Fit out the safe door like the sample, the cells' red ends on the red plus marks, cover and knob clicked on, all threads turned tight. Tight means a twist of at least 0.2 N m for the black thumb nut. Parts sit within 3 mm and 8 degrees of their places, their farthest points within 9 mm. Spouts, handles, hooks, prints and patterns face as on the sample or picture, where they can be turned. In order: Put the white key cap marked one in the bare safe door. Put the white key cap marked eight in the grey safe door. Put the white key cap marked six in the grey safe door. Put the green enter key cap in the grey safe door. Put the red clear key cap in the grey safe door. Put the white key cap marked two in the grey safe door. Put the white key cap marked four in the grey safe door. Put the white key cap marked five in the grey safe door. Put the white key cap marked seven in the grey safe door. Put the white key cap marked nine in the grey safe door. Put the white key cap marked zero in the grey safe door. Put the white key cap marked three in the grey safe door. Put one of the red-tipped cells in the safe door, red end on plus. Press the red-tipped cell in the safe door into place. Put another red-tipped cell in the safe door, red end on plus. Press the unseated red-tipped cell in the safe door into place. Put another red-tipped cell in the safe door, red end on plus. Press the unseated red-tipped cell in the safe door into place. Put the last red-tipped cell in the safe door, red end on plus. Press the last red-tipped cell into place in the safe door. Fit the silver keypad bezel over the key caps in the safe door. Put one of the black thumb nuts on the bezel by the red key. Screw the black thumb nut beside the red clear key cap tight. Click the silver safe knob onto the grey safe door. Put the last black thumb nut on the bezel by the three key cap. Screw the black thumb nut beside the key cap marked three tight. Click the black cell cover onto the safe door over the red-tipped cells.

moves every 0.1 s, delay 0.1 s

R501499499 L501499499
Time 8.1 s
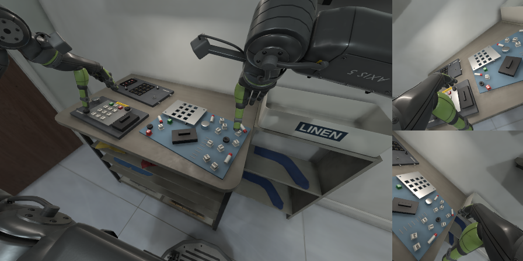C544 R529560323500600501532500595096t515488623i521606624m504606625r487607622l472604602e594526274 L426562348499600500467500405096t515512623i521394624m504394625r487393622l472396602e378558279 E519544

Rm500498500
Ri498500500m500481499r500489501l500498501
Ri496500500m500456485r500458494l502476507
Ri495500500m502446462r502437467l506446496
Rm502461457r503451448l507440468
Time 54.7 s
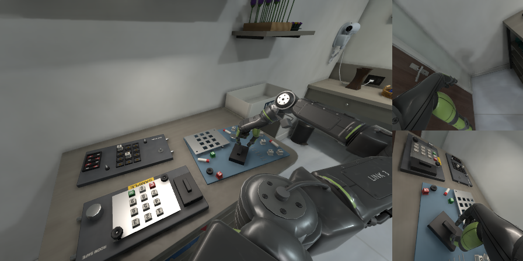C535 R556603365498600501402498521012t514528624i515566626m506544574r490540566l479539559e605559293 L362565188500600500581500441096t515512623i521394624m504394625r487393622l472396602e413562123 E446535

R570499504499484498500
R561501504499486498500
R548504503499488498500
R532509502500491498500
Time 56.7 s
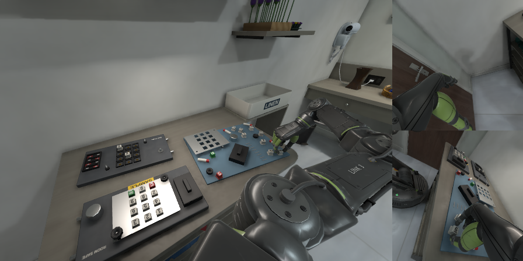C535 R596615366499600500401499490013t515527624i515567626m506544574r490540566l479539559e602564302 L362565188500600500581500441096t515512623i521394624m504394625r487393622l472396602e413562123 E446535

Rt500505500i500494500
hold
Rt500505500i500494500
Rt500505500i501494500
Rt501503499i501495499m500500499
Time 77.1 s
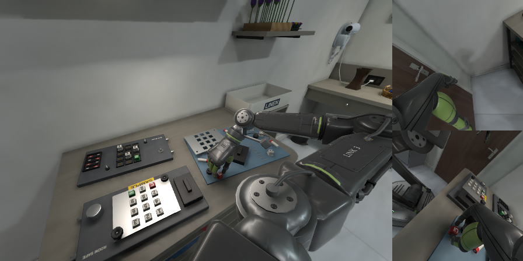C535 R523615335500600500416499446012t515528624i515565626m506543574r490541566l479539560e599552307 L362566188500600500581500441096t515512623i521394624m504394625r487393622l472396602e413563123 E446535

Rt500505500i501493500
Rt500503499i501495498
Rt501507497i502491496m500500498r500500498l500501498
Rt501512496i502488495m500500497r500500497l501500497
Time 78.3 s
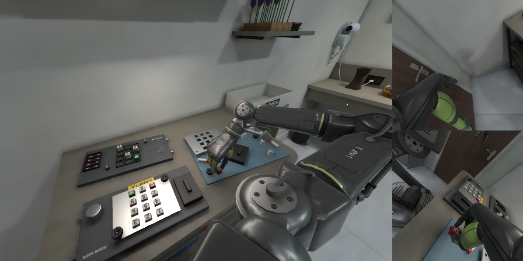C535 R520607335499600500416499446005t515531624i516559626m506544567r490541559l479540553e599551308 L362565188500600500581500441096t515512623i521394624m504394625r487393622l472396602e413563123 E446535

R448488508500503500500m500500497l500501498
R439495509499504500500
R435499509500504500500m500501498r500501499l500501499
R433500509500504501500
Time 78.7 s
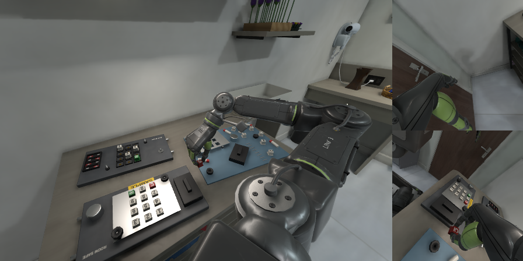C535 R500601338501600499414500449006t515531624i516559625m507544564r490541557l478541551e588554325 L362566188500600500581500441096t515512623i521394624m504394625r487393622l472396602e413563123 E446535

R432500509500504501500
R432500509501504501500
R432501509501504501500
R433501510501504500500e438512523
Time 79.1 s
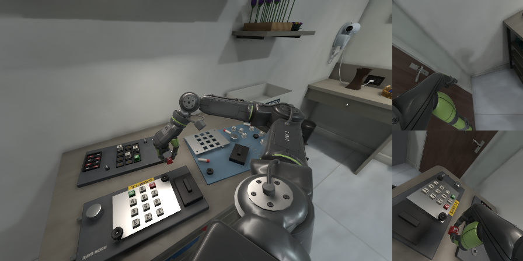C535 R471601341500600499411500454006t515531624i516559625m507545563r490542556l478542551e564563343 L362566188500600499581500441096t515512623i521394624m504394625r487393622l472396602e413563123 E446535

R433500510501504500500e435507517
R435499510501503501500e436504511
R437501509501503501500
R445503508501504501500
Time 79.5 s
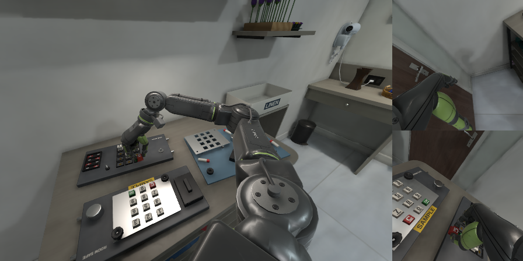C535 R443601345500600499409500459006t515531624i516559625m507545563r490542556l478542551e537567351 L362565188500600499581500441096t515512623i521394624m504394625r487393622l472396602e414562123 E446535

R457508507
R472513506501502501500
R486518504
R496516502
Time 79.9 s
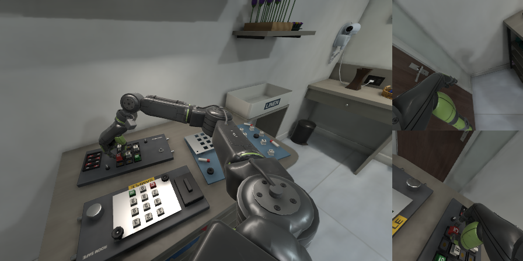C535 R423604347500600498407499462006t515531624i516559625m507545563r490542556l478542551e518569351 L362565188500600499581500441096t515512623i521394624m504394625r487393622l472396602e414562123 E446535

R500511501
R501505501
hold
hold
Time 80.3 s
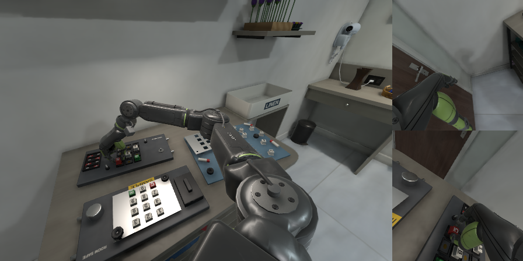C535 R422609348499600499407499463006t515531624i516559625m507545563r490542556l478542551e517571350 L362565188500600500581500441096t515512623i521394624m504394625r487393622l472396602e414562123 E446535

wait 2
R502499500
R503498499
R503498499
hold
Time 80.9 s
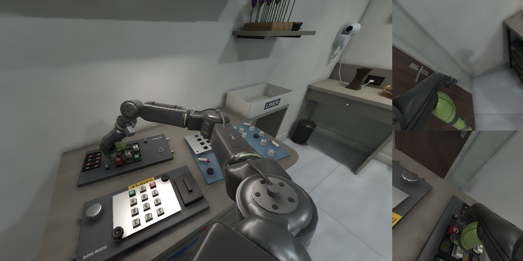C535 R422609348499600499407499463006t515531624i516559625m507545563r490542556l478542551e518571350 L362565188500600500581500441096t515512623i521394624m504394625r487393622l472396602e414562123 E446535

hold
R501500500
R501502500
R501505501
R501506500
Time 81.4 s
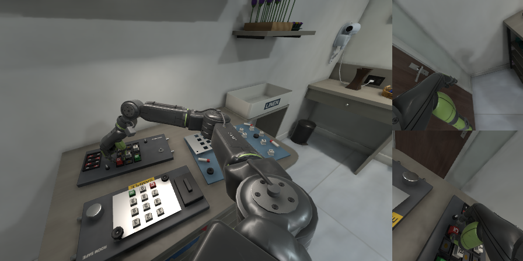C535 R422609348499600499407499463006t515531624i516559625m507545563r490542556l478542551e518571350 L362565188500600500581500441096t515512623i521394624m504394625r487393622l472396602e414562123 E446535

R501504500
hold
hold
Rt501509498i501492498
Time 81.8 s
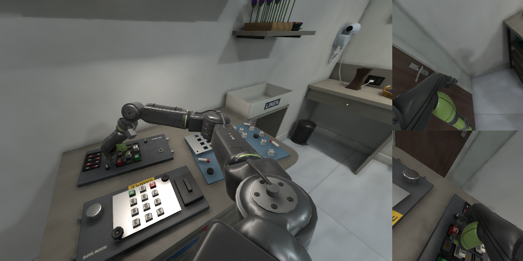C535 R422611348499600499407499463006t516531624i516559625m507545563r490542556l478542551e518572350 L362565188500600500581500441096t515512623i521394624m504394625r487393622l472396602e414562123 E446535

Rt500503499i500497499
Rt500499500i500501500
Rt500496500i500503500
hold
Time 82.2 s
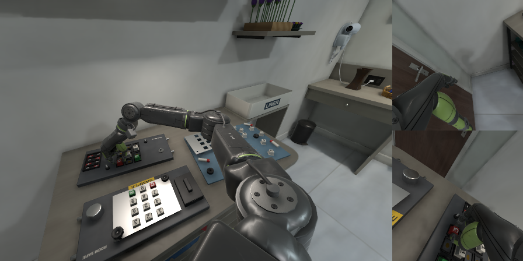C535 R422611348499600499407499463007t515530624i516561626m507545563r490542556l478542551e518572350 L362565188500600500581500441096t515512623i521394624m504394625r487393622l472396602e414562123 E446535

hold
Rt500501500i500502500m500499504r500500503l500499503
Rt500501500i500502500r500499504
R501498500m500499507r500497504l501498506
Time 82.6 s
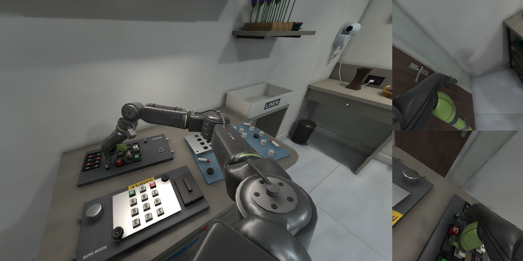C535 R422612348499600499407499463011t515528624i516563626m507545564r490542557l478542551e518572350 L362565188500600500581500441096t515512623i521394624m504394625r487393622l472396602e414562123 E446535

R501496500i499501500m500500505r500499505l500499503
R501493500500501500500m500501504r500500504l500500503
R501487500m500500502r500501503l500500502
R503482500500501500500m500500502r500500502
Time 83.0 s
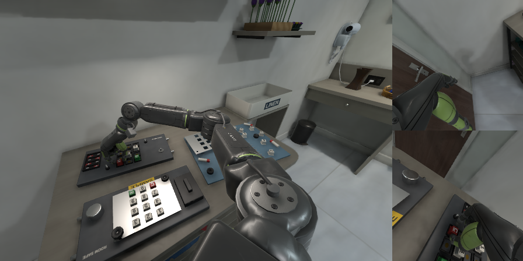C535 R422610348499600499407499463011t515528624i515565626m507544571r490540563l478540557e518571350 L362565188500600500581500441096t515512623i521394624m504394625r487393622l472396602e414562123 E446535

R509482502500505500500m499500502r500500502
R518486506500510500500m499500502l501500501
R534491512500520500500m500500502r500500501e541490503
R549496516500529499500 Le500499500
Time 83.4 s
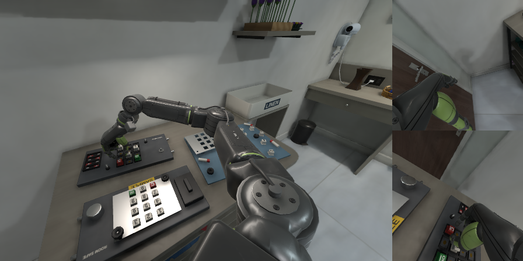C535 R426604349499600499404499471011t515529624i515565626m506544573r490541565l478540558e522569351 L362565188500600500581500441096t515512623i521394624m504394625r487393622l472396602e414562123 E446535

R561499520500536500500l500499501
R568500523500540500500
R571497525500543500500
R571499526500544499500
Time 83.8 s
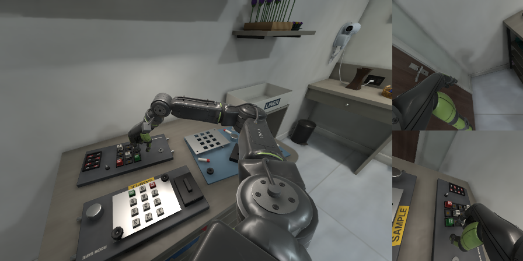C535 R450603358499600500402499520011t515529624i515566626m507544574r490541566l479539560e549565349 L362565188500600500581500441096t515512623i521394624m504394625r487393622l472396602e414562122 E446535

R570499527499544499500
R570499527499544500500
R570499528500544499500
R570500529500544499500
